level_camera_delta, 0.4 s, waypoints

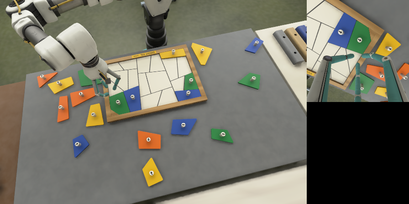R -222 635 327, 1 100 -1, -98 1 -22, 29, tips 0 -21 200, 18 11 199, -18 10 200. Base. Camera 700, -3 92 38, 100 4 0

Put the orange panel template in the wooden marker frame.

R380501532501555500501t500500500i500500500m500500500 B500500500
